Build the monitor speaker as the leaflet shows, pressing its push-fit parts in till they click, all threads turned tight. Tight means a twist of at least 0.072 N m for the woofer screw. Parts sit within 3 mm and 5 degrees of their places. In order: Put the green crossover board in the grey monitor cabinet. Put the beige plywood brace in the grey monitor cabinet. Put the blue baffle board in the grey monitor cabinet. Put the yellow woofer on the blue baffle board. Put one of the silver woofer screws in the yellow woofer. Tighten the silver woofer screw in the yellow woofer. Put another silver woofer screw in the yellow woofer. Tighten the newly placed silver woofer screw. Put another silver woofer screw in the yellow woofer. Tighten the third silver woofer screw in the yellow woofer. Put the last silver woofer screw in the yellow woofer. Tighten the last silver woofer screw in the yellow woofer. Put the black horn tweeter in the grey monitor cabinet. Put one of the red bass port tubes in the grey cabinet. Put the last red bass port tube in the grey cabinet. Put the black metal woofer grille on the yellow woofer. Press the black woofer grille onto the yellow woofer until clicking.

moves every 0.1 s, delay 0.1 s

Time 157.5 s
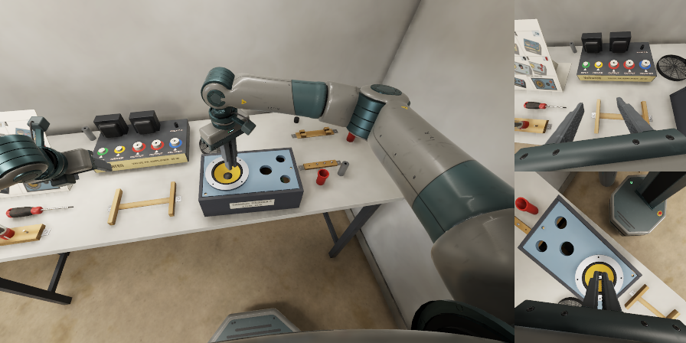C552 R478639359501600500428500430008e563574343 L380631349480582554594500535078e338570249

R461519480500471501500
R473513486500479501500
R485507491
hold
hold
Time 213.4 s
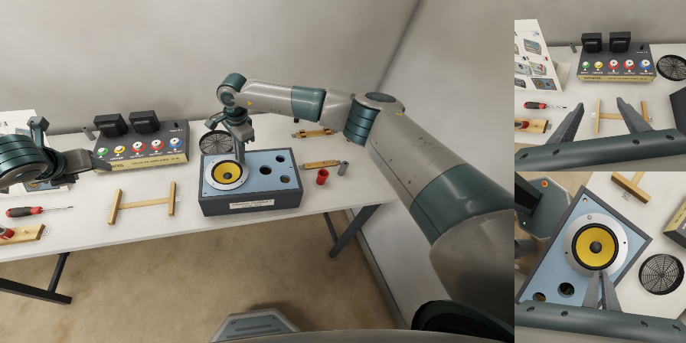C552 R485651379500600500455500589008e562578343 L380631349480582554594500535078e338569249

R500500499500578501500
R500500499500578501500
R500500499500578500500
R500500499500578500500
R500500499500579500500e495517494
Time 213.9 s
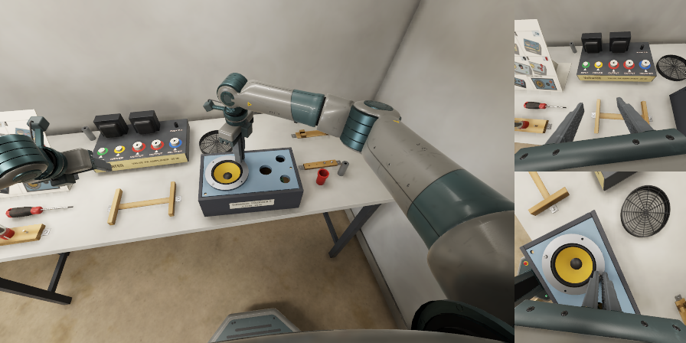C552 R485651379500600500554500584008e562582342 L380631349480582554594500535078e338569249

R500500499501579500500
R501500499501579500500
R501500499501578500500
R501500499501578500500
R501500499500578500500
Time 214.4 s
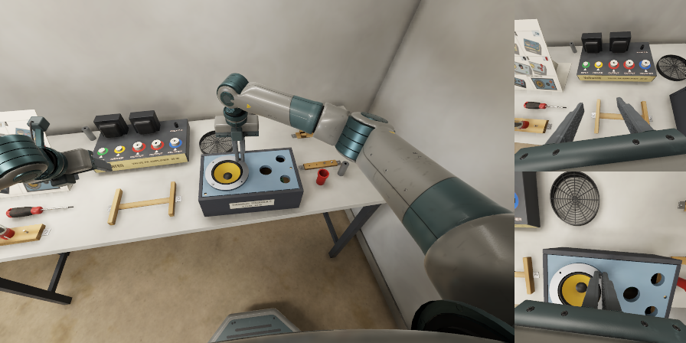C552 R485651379500600500600500494008e561588339 L380631349480582554594500535078e338570249

R501500499500578500500
R501500499500578500500
R501500499500577500500e490521491
R501500499500573500500
R501500499500554500500
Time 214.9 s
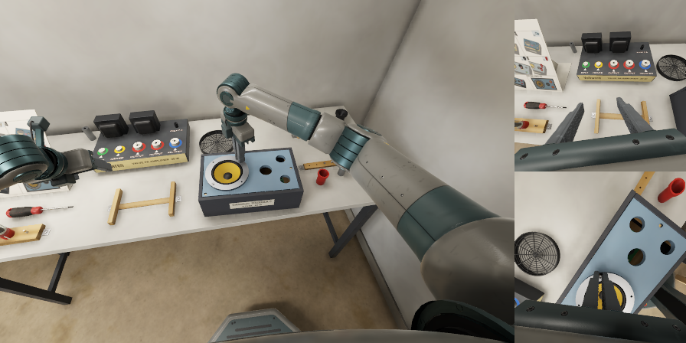C552 R485651379500600500545500410008e559595337 L380631349480582554594500535078e338569249

R501499499500528500510
R501499499500490500508
R501497499500459500500
R501497499500437500500
R501497499500427501500
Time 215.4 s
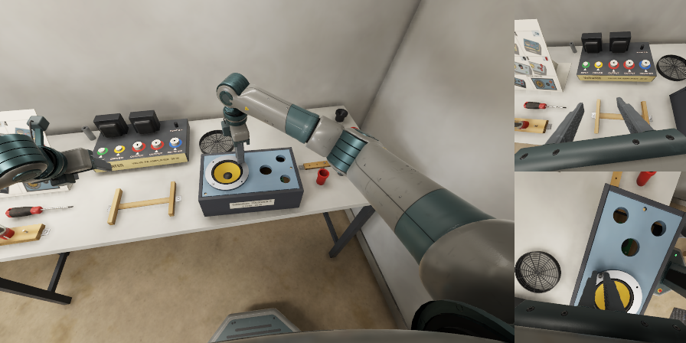C552 R485651379500600500535500406016e558597336 L380631349480582554594500535078e338569249

R501498499500424501500
R501498499500423501500
R501499499500423500500
R502499499500423500500
R501499499500423500500
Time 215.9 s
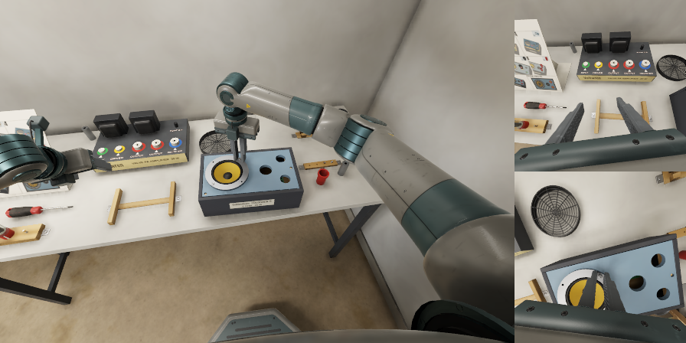C552 R485650378500600500598500482016e560590339 L380631349480582554594500535078e338569249

R501499499500422501500
R501499499500422501500
R501499499500422501500
R502499499500423500500
R501498499500423500500e498490503
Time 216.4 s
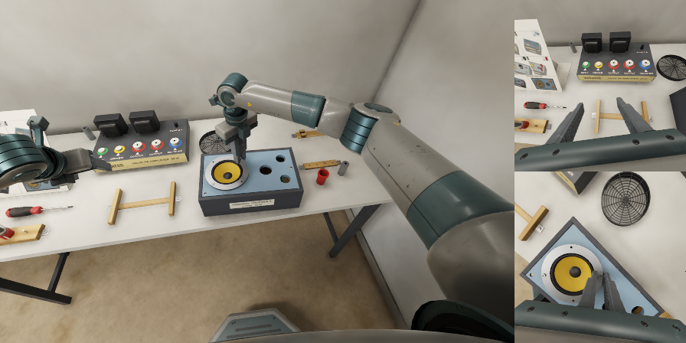C552 R485650378500600500565500576016e562584341 L380631349480582554594500535078e338569249

R501499499500423500500
R501499499500423500500
R501499499500423500500
R501499499500423500500
R501499499500422500500
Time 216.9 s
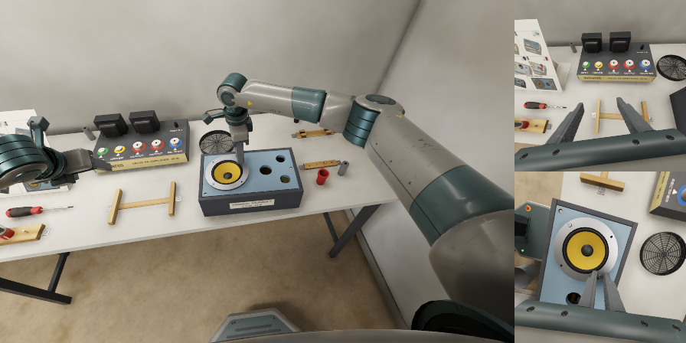C552 R485651378500600500467500594016e563579342 L380631349480582554594500535078e338569249

R501498499500422500500
R502498499500422500500
R501499499500423500500
R501499499500423500500
R501499499500423500500
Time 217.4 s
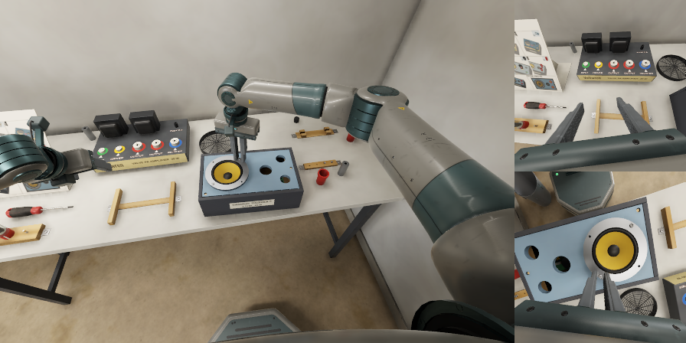C552 R485650379500600500402500518016e563575343 L380631349480582554594500535078e338569249

R501499499500422500500
R501499499500426500500
R501499499500446500500
R501499499500469500500
R501499499500487500500
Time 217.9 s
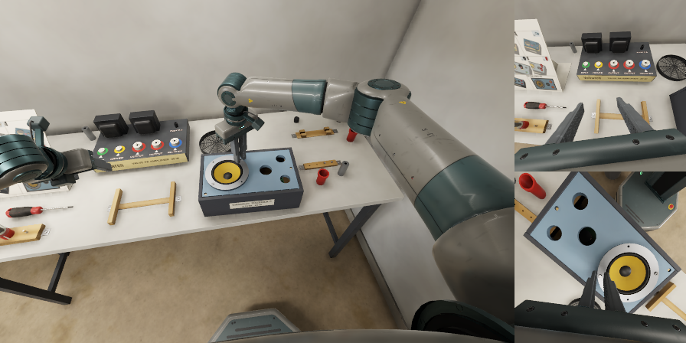C552 R485650379500600500427500432016e563572344 L380631349480582554594500535078e338569249

hold
hold
hold
R501499499500500500484
hold
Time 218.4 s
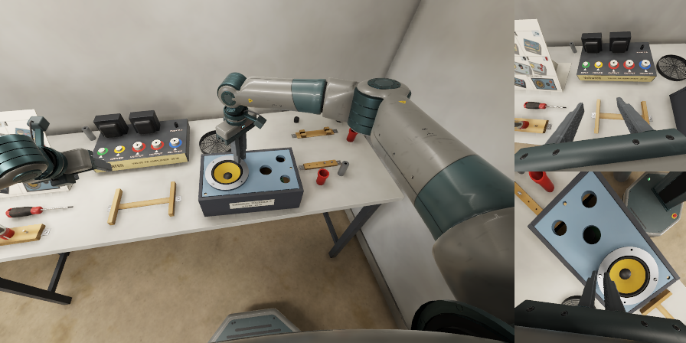C552 R485650379500600500432500427016e563571344 L380631349480582554594500535078e338569249

hold
hold
R501499498500504500500
R501499498500523500500
R501499498500546500500
R501499498500564500500e497511498
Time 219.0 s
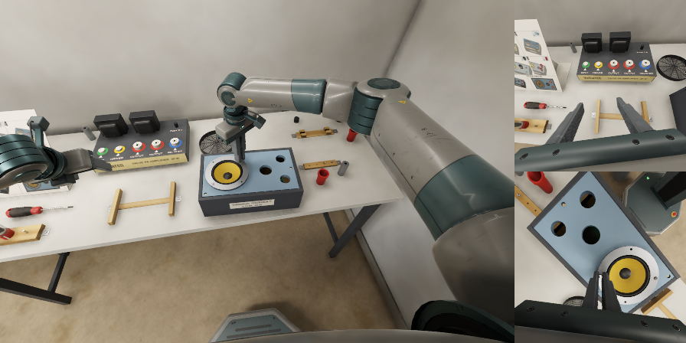C552 R485650379500600500428500431008e563571344 L380631349480582554594500535078e338569249

R501499498500573500500
R501499498500576500500
R501499498500577500500
R501499498500577500500
R501499498500578501500
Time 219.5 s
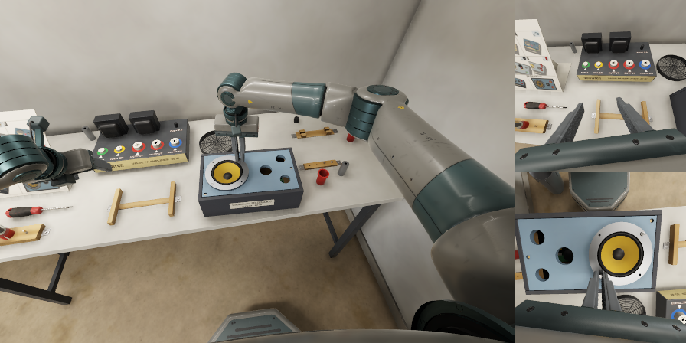C552 R485650378500600500401500517008e563575343 L380631349480582554594500535078e338569249

R500499498500578501500
R500499498500578501500
R500499498500577500500
R500499499500577500500
R500499499500577500500
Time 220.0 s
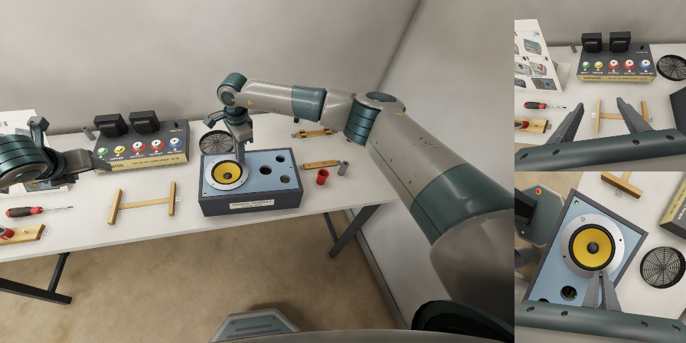C552 R485651378500600500465500594008e562578342 L380631349480582554594500535078e338569249

R500499499500578501500
R500499499501578501500e497517495
R500499499501578501500
R500499499501577500500
R500499499500577500500
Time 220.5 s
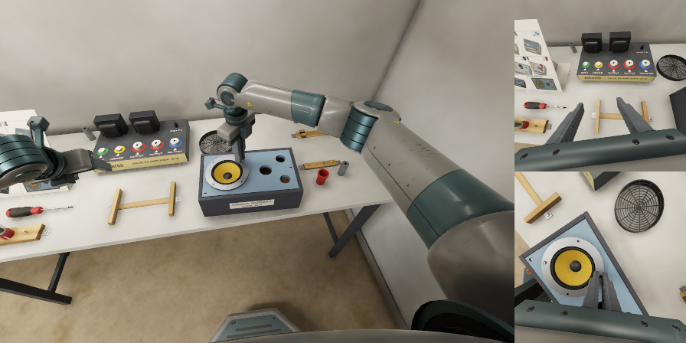C552 R485651378500600500564500577008e562583341 L380631349480582554594500535078e338569249

R500499499500577500500
R500499499500578501500
R501499499500578500500
R501499499501578500500
R501499499501577500500
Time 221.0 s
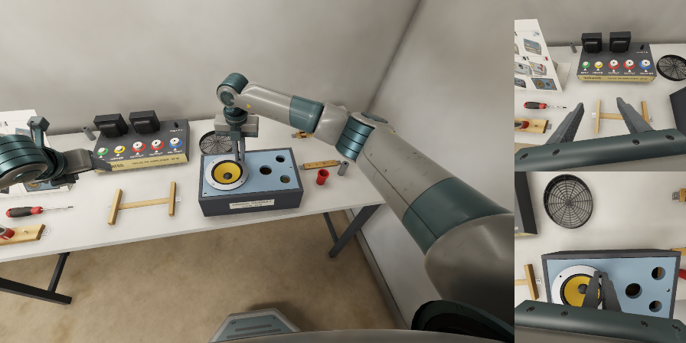C552 R485651378500600500599500483008e561589339 L380631349480582554594500535078e338570249

R501499499501577500500
R501499499500577500500
R501499499500574501500e489519492
R501499499500555501500
R501499499500528500510
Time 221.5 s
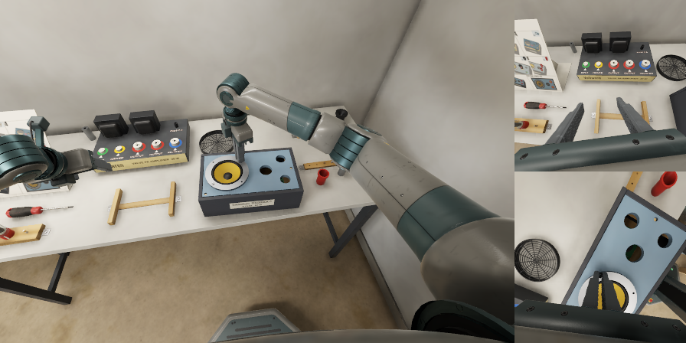C552 R485651378500600500536500407008e559596336 L380631349480582554594500535078e338570249

R501498499500490500509
R501498499500458500500
R501498499500437500500
R501499499500427500500
R501499499500424500500
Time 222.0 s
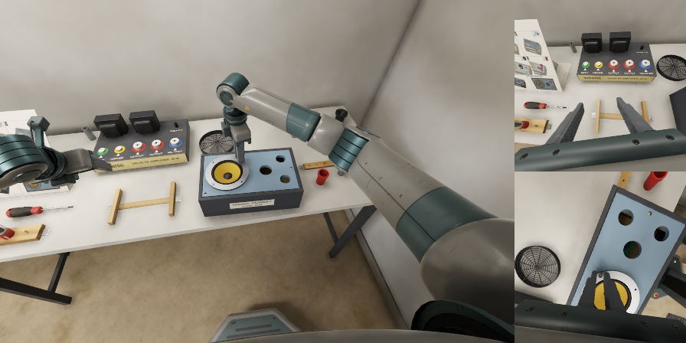C552 R485650379500600500544500410017e559595337 L380631349480582554594500535078e338570249

R502499499500423500500
R502499499500423501500
R502499499500423501500
R501498499499423500500
R501498499500422500500
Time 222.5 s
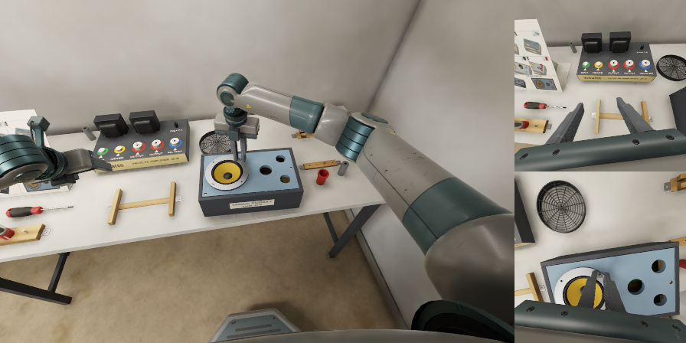C552 R485651379500600500600500492017e561588340 L380631349480582554594500535078e338570249

R501498499500422500500e499488504
R501499499500422500500
R501499499500423500500
R501499499500423500500
R501499499500423500500
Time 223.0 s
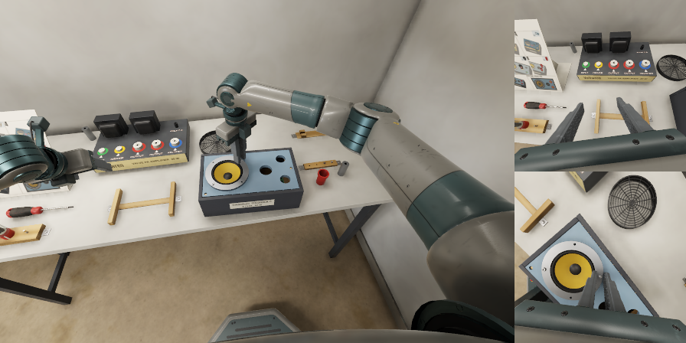C552 R485650378500600500557500582017e562583341 L380631349480582554594500535078e338570249

R501499499499423500500
R501498499499423500500
R502499499499423500500
R501499499500422501500
R501499499500422501500
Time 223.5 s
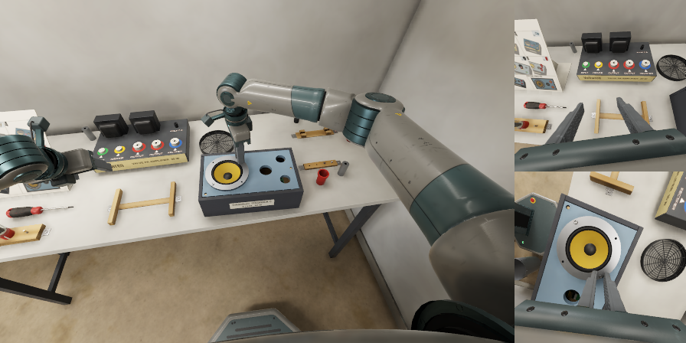C552 R485651378500600500457500590017e562578343 L380631349480582554594500535078e338570249

R501499499500422500500
R501499499500423500500
R501499499500423500500
R501500499500423500500
R501500499500423500500
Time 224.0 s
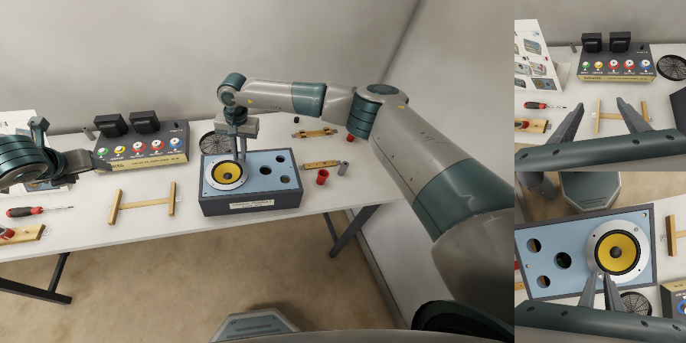C552 R485651378500600500400500508017e563574344 L380631349480582554594500535078e338570249

R501499499500426500500
R501499499500446500500
R501499499500468500500
hold
hold
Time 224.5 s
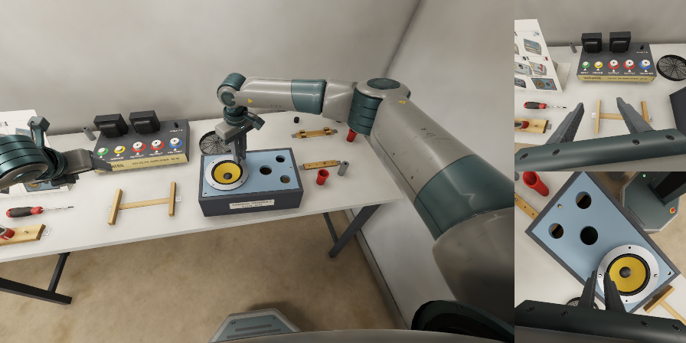C552 R485651378500600500429500430017e563571344 L380631349480582554594500535078e338570249

hold
hold
R501499499500500500484
hold
hold
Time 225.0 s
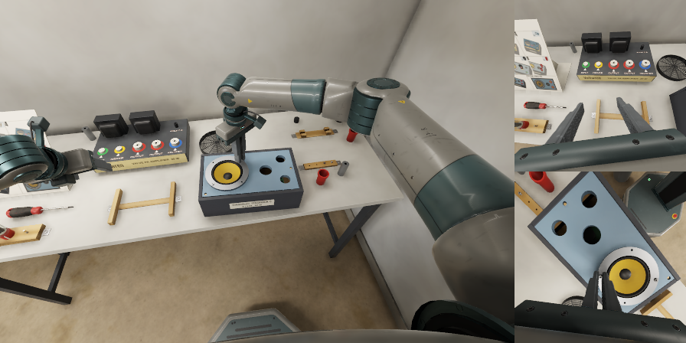C552 R485651379500600500432500427008e562571344 L380631349480582554594500535078e338570249

hold
R501499499500504500500
R501499499500523500500e500507498
R501499499500546500500
R501499499501564501500
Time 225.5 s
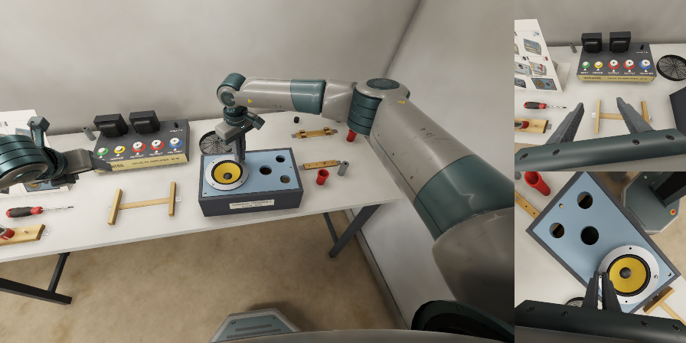C552 R485651379500600500424500435008e562571344 L380631349480582554594500535078e338569249

R501499499501573500500
R501499499500576500500
R501499499500577500500
R501499499500577501500
R501499499500578501500
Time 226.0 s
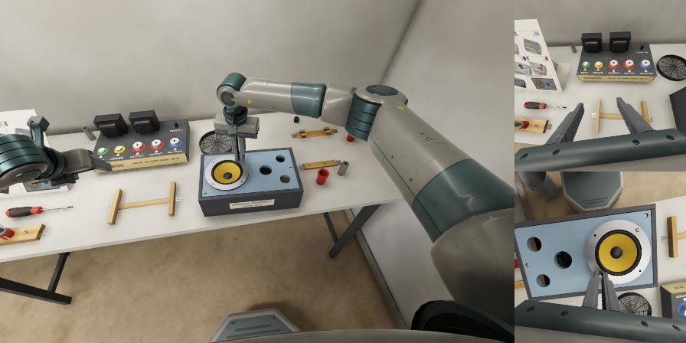C552 R485651379501600500404501527008e562575343 L380631349480582554594500535078e338569249

R501499499500578501500
R501499499500578500500
R501499499500577500500
R501499499500577500500
R501499499501577500500e497514496
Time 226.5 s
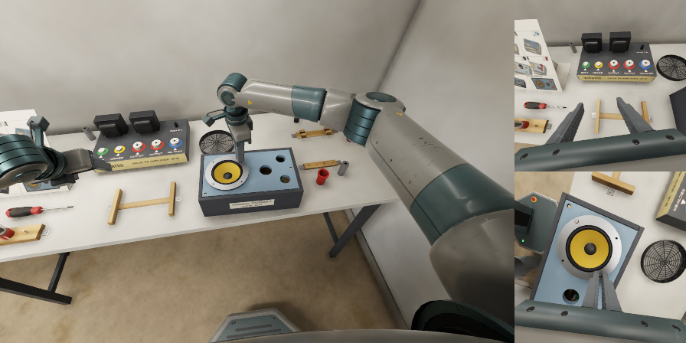C552 R485651379500600500475500597008e563578343 L380631349480582554594500535078e338569249

R501499499501578500500
R501499499501578500500
R501498499500578500500
R501498499500577500500
R501498499500577500500
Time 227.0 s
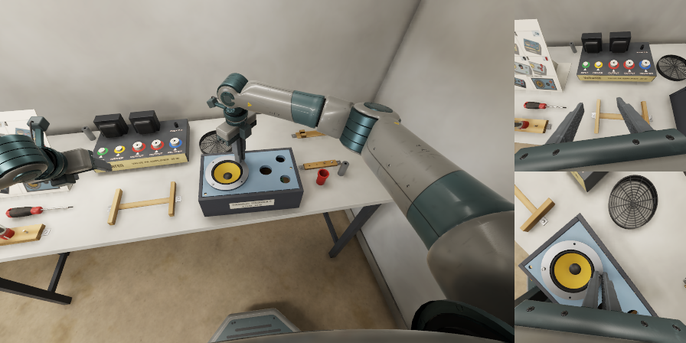C552 R485651378500600500572500570008e562583341 L380631349480582554594500535078e338570249

R501498499500577500500
R501498499501577500500
R501498499501578500500
R501498499501578500500e492519493
R501498499500578500500
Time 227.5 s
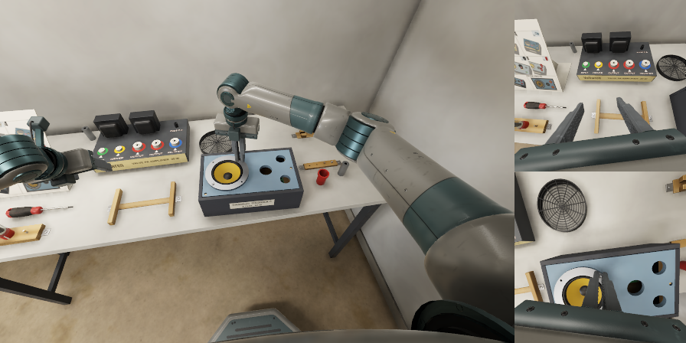C552 R485651378500600500596500473008e561588339 L380631349480582554594500535078e338569249

R501498499500577500500
R501498499500577500500
R501498499500573500500
R501498499500554500500
R501498499500528500510
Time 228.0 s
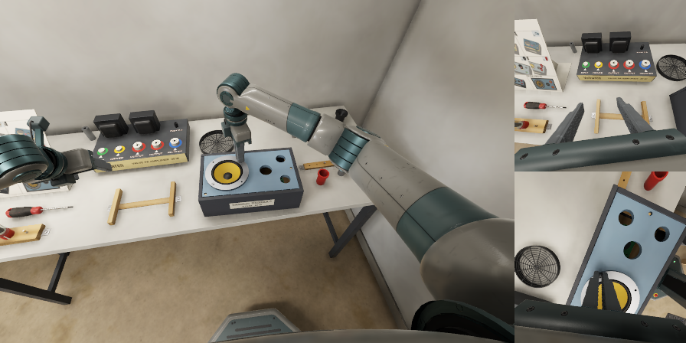C552 R485651378500600500527500404008e559596336 L380631349480582554594500535078e338569249

R501498499500490500508
R501498498500458500500
R501499499500437500500
R501499499500427500500
R501499499500424501500
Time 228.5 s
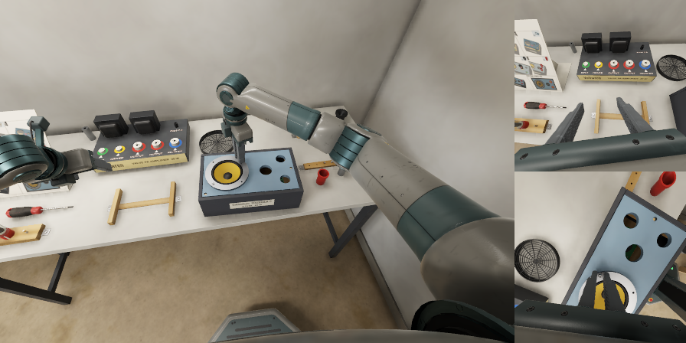C552 R485650379500600500553500415016e559595337 L380631349480582554594500535078e338570249

R502499499500423501500
R502498499500423501500
R501499499500423500500
R501498499500423500500
R501499499500423500500
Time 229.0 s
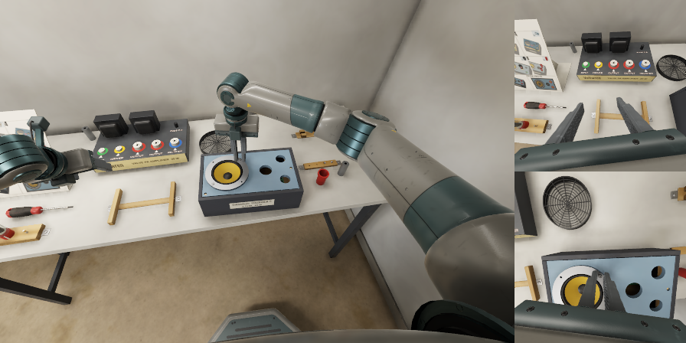C552 R485650379500600500600500502016e561588340 L380631349480582554594500535078e338570249

R501498499500423500500
R501499499500422500500
R501499499500422500500e499490503
R501499499500422500500
R501499499499423500500
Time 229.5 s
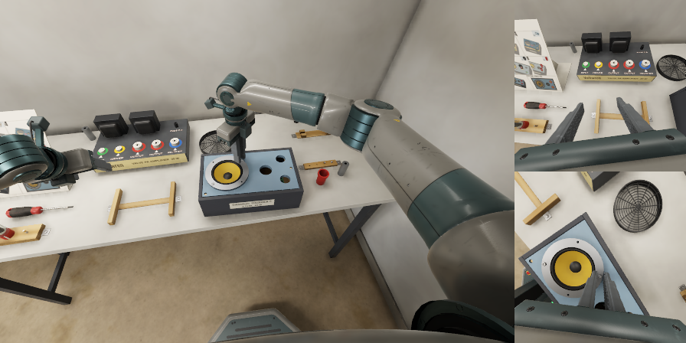C552 R485650379500600500548499588016e562582342 L380631349480582554594500535078e338570249

R501499499499423500500
R501499499499423500500
R502499498500423500500
R502498499500423501500
R502499499500423501500
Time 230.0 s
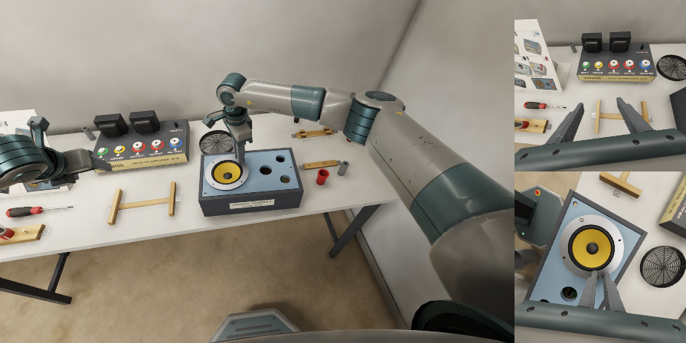C552 R485650378500600500448500585016e562578343 L380631349480582554594500535078e338570249

R501499499500422500500
R500499499500422500500
R500499499500422500500
R501500499500423500500
R501500499500423500500
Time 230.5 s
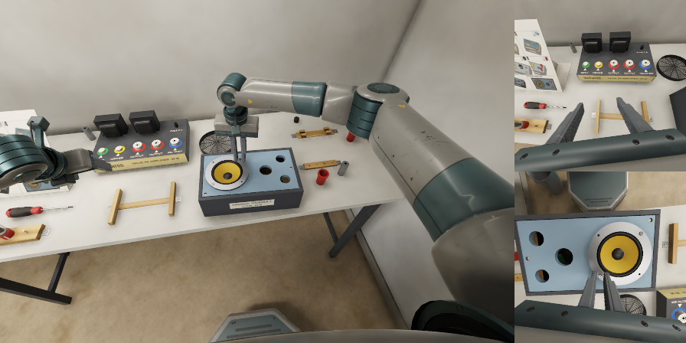C552 R485650378500600500400500497016e563574344 L380631349480582554594500535078e338570249

R502500499500427500500
R501499499500446500500
R501499499500468500500
hold
hold
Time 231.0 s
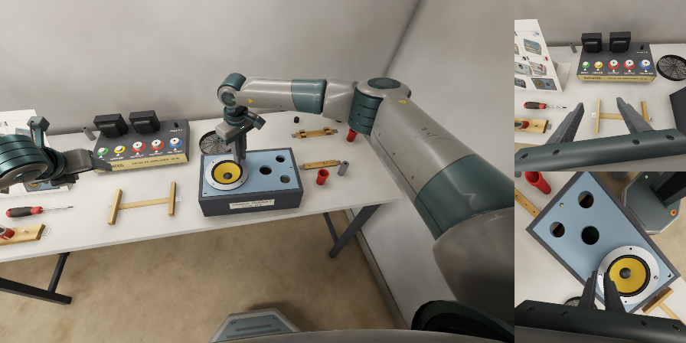C552 R485651378500600500430500428016e563571344 L380631349480582554594500535078e338570249

hold
hold
R501499499500500500484
hold
hold
hold
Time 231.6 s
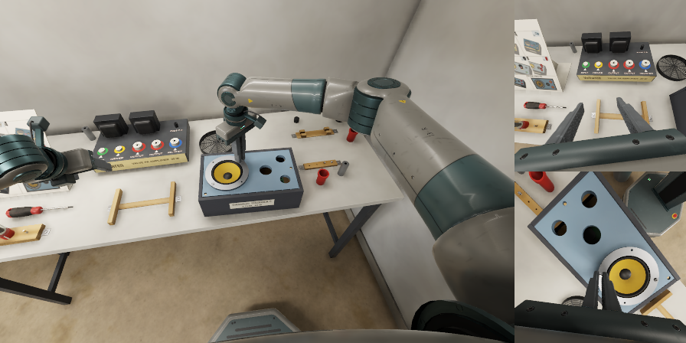C552 R485651379500600500432500427007e563571344 L380631349480582554594500535078e338570249

R501499499500504500500
R501499499500524500500
R501499499500546500500
R501499499500564500500e498510498
R501499499500573500500
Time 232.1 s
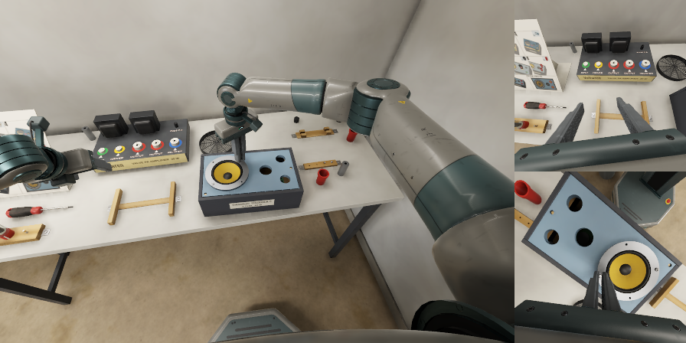C552 R485651379500600500414500448007e562571344 L380631349480582554594500535078e338570249

R501499499500576500500
R501499499500577500500
R501499499501577500500
R501499499501577500500
R501499499501577500500
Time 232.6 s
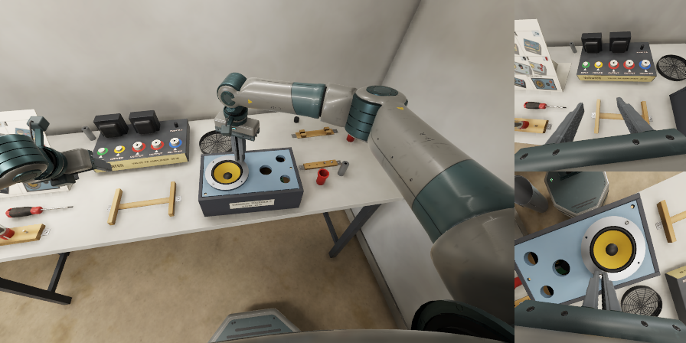C552 R485651379500600500411500546007e562575343 L380631349480582554594500535078e338569249

R501499499500578501500
R501499499500578501500
R501499499500578501500e498515496
R501499499500577500500
R501499499500577500500
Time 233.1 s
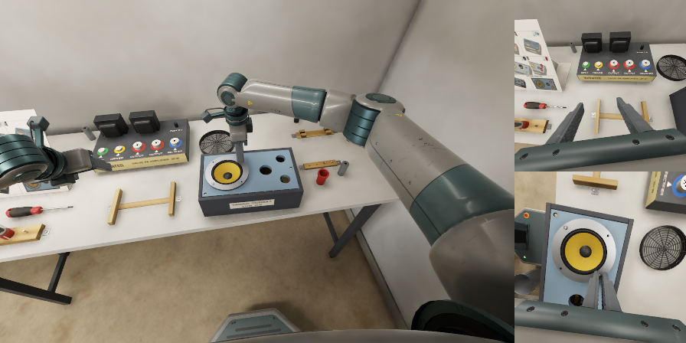C552 R485651378500600500496500600007e563579342 L380631349480582554594500535078e338569249

R501499499500577500500
R501499499501578500500
R501499499501578500500
R501499499501578500500
R501499499500577500500
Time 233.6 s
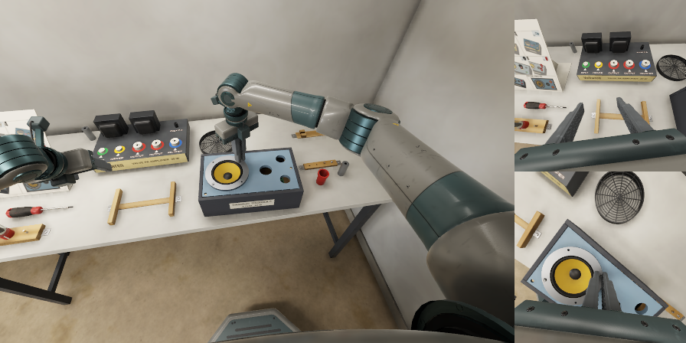C552 R485651378500600500585500553007e562584341 L380631349480582554594500535078e338570249

R501499499500577500500
R501499499500577500500
R501499499500577500500e492519493
R501499499500578500500
R501499499500578500500
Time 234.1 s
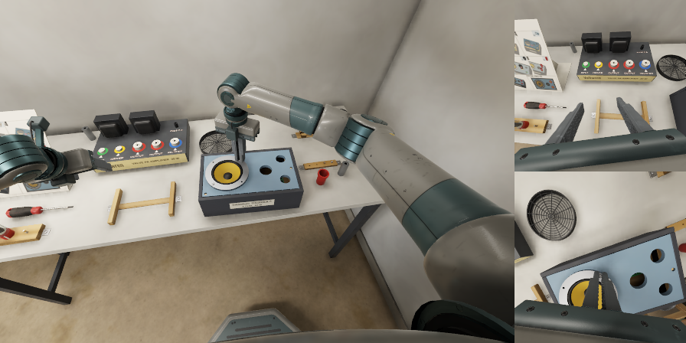C552 R485651378500600500589500454007e561589339 L380631349480582554594500535078e338569249

R501499499500578500500
R501499499500573500500
R501499499500554500500
R501499499500528500510
R501498499500490500509
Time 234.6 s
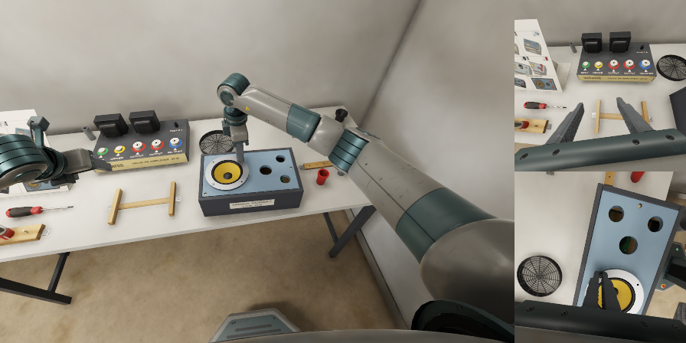C552 R485651379500600500515500401007e558597336 L380631349480582554594500535078e338569249

R501498499500458500500
R501498499500436500500
R501498499500427500500
R501498499500424500500
R501498499500423500500
